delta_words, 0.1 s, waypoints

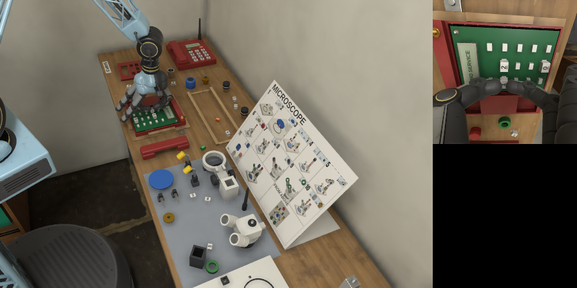R -199 892 1018, -6 100 -2, -92 -7 -38, 5, tips 0 -17 158, 30 111 168, 0 12 160, -30 115 165. Base. Camera 933, 4 72 69, 100 -5 0

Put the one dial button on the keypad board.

R down 5 ccw 1 close 5t500503499i500505496m500497498r500493504 B500500500
